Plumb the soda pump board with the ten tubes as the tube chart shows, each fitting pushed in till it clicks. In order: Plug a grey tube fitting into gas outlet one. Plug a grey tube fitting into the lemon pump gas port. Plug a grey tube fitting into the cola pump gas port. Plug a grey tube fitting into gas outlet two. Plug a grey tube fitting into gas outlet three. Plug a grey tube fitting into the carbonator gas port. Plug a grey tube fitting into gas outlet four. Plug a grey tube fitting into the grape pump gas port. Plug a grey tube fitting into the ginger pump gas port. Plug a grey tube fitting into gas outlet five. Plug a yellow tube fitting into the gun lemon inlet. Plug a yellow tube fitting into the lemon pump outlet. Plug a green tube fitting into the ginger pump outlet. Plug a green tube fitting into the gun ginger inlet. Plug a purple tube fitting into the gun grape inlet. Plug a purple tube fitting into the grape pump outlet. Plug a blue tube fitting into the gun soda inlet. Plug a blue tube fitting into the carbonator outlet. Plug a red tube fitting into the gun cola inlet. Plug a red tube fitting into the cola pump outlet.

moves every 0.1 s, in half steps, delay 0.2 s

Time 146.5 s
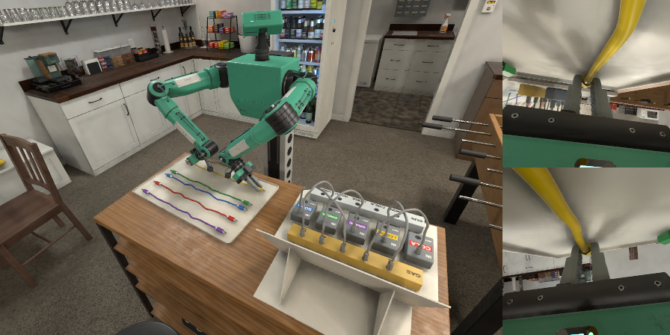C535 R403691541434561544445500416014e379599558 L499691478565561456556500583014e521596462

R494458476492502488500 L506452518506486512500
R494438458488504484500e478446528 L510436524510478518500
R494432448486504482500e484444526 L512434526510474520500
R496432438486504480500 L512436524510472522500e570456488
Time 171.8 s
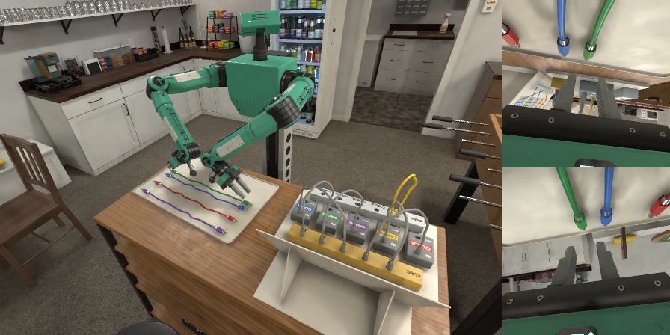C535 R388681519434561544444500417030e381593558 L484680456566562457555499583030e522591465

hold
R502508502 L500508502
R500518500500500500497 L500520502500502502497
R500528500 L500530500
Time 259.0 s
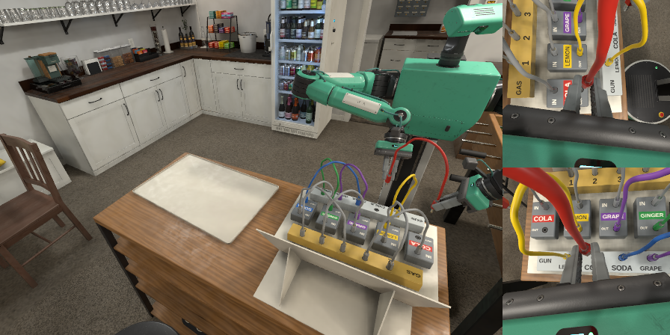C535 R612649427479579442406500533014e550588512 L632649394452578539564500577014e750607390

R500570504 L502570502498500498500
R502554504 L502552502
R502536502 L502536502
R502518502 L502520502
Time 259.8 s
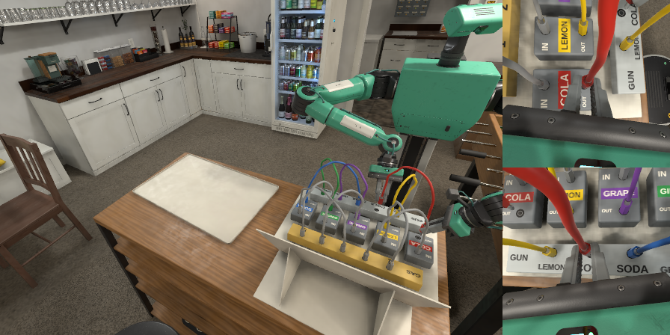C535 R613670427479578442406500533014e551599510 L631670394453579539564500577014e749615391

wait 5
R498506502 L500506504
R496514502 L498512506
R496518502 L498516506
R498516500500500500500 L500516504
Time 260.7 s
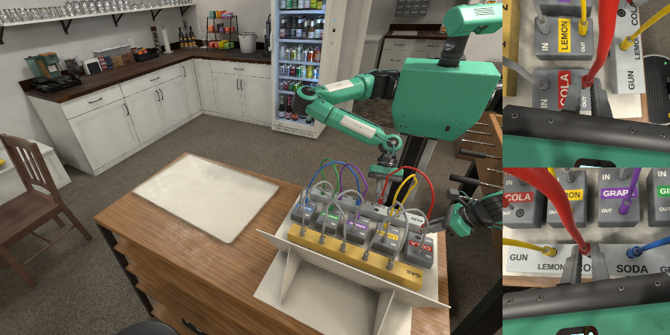C535 R612671427479579442406500534014e551600510 L631671394453579539564500577014e748616391

R500518502502500500500e504504492 L502518502
R502520502 L502520502e494510502
R502522502502500500500 L500522502498500498500e490506502
R502526502 L502524502e486506502
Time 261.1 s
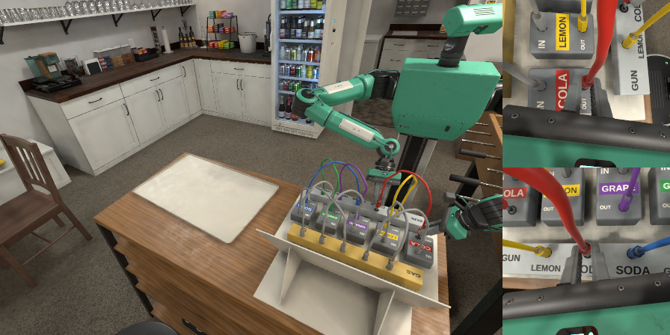C535 R612675427480579442406500533014e551601509 L631675395453579539564500577014e748618392

R500530502504500498500 L502530502
R500528502 L502528502500500496500
L502528502498500496500
hold
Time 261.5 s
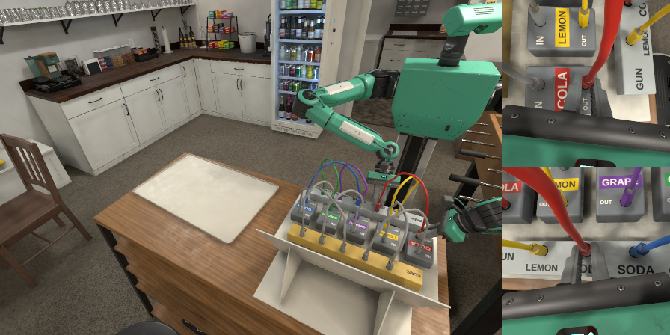C535 R612678427479579442406500534014e551603509 L631677395452579538564501577014e747619392

R502518502
hold
hold
L502520502
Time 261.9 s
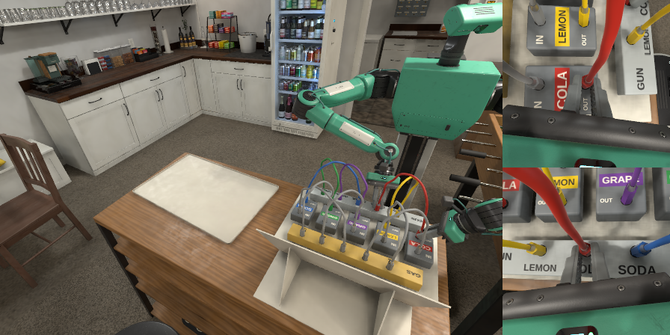C535 R612679427479579442406500534014e551604509 L631678395452579538564501577014e747619392

L502522502
L502524502
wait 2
R502506502502500498500 L500508502500500496500
R502496500 L500496502500500498500
R502494500500500500500 L500494504500500500500
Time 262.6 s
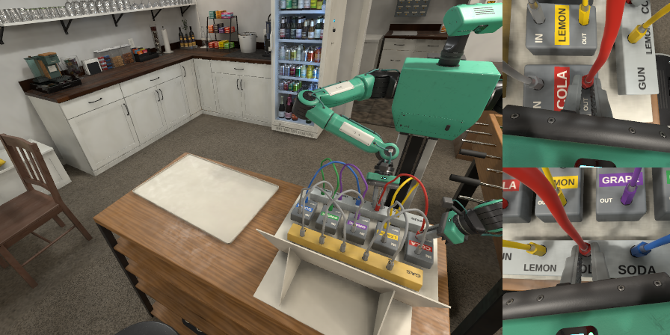C535 R612679427479579442406500534014e551604509 L631679394452579539564500577014e747620392

hold
R502494500498500500500
hold
hold
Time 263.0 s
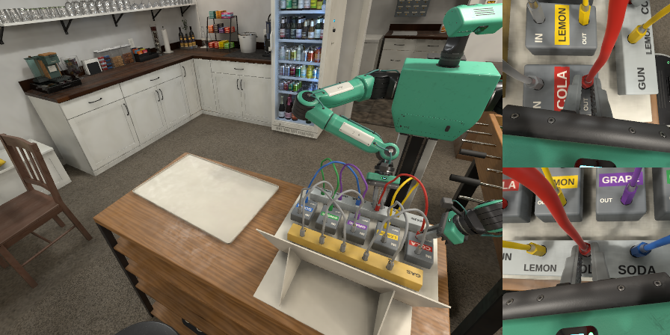C535 R612679427479579443406500534014e551603509 L631678394453579539564500577014e747619392

R502498502500500500500 L502498502
hold
L502498502500500500500
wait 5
R502498502500500500513 L502498502500500500513
hold
hold
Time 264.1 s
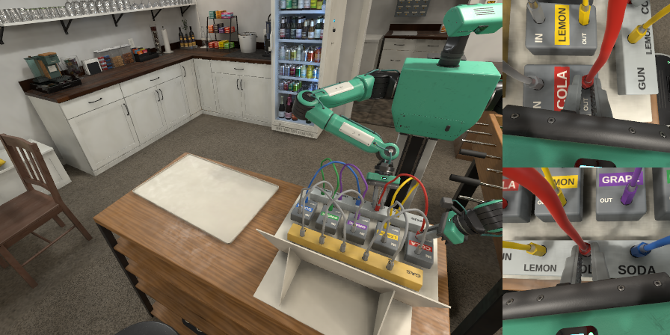C535 R612679427479579443406500534017e551603509 L631678394453579539564500577015e747619392

R504490510498500500500 L508490496
R508476526 L520476486
R512454536 L530452480500500502500
R514432538e492462518 L534432480e516492496
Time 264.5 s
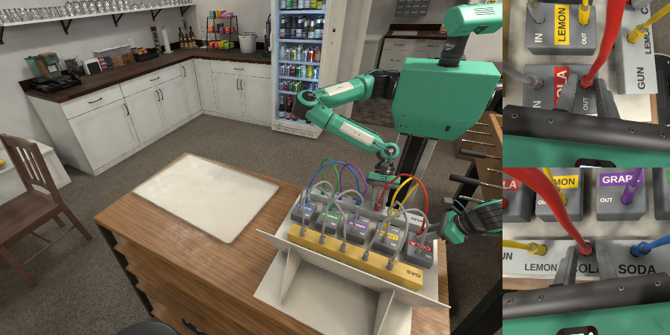C535 R612677428479579442406500534027e551603510 L632677394453579539564500577027e749618392

R512412532e492446518 L526412484e518458494
R508398520e496438518 L516398490e512442494
R504390510e498436518 L506388496e504444496
R502390506e502436518 L506390498e496452498
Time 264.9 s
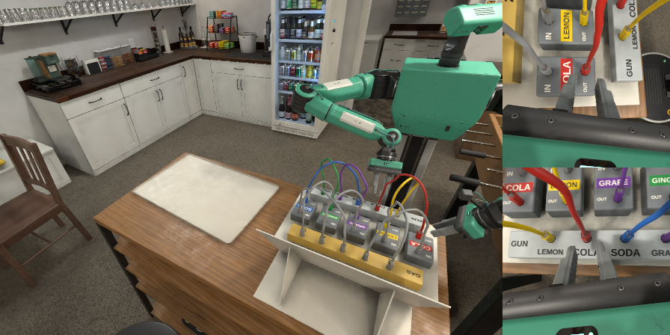C535 R614662435479579442406500534027e549592514 L638662389452579539564501577027e755610391

R502388504e502434520 L504388498e494452498
R504388504e504438520 L504388500e492452496
R502390504e504444522 L502390502e490452500
R502396504e506450520 L502396502e486454498
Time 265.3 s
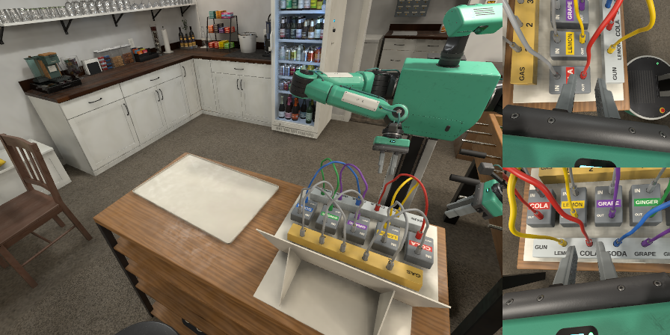C535 R615639436479579442406500534027e550578519 L639639388452579539564500577027e755599390

R502410504500500498500e506458518 L502410502e486462502
R500430502e506468514 L502428502e488470502
R500456502 L502456502
L500480502
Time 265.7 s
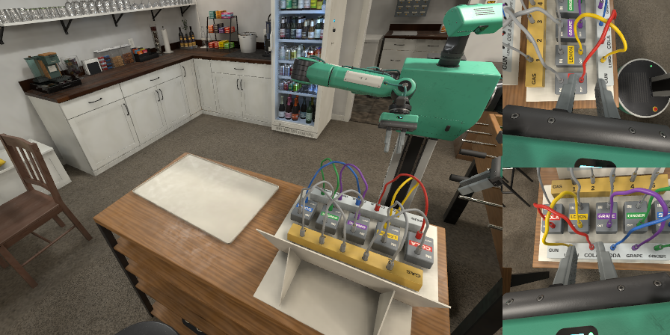C535 R615618437480579442406500534027e551569523 L639618388453579539564500577027e754591391

hold
hold
R502498502
hold
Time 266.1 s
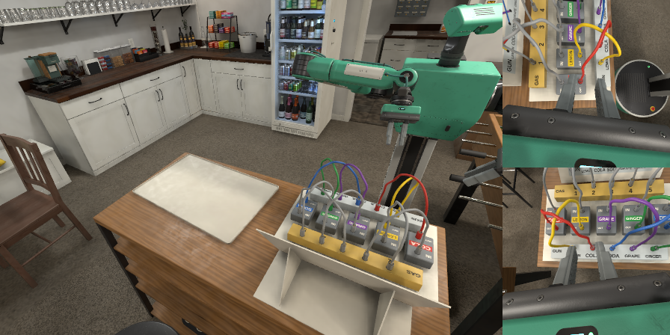C535 R615615437480579442406500533027e551568523 L639614388453579539564500577027e753590391

hold
R502498502 L504498502
hold
hold
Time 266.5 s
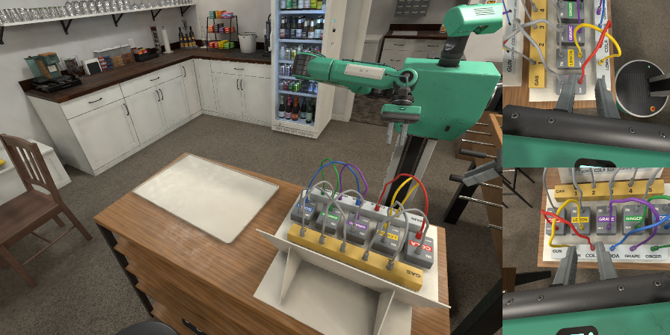C535 R615615437480579442406500533027e551568523 L639614388453579539564500577027e754590391

R502498502
hold
hold
hold
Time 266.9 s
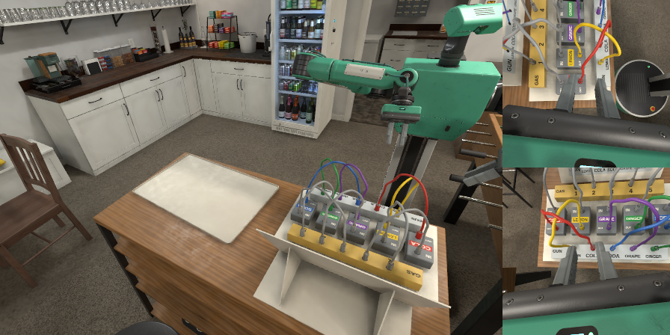C535 R615615437480579442406500533027e551568523 L639614388453579539564500577027e754590391

hold
hold
hold
hold
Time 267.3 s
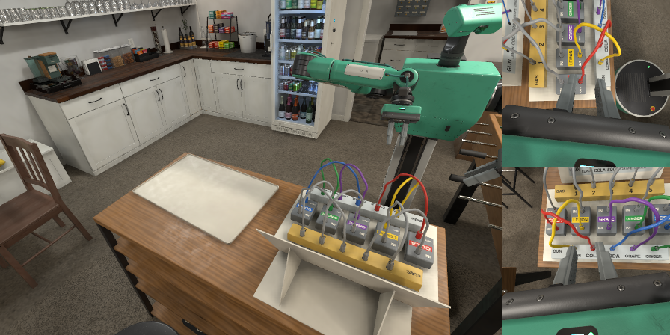C535 R615615437480579442406500533027e551568523 L639614388453579539564500577027e754590391

done
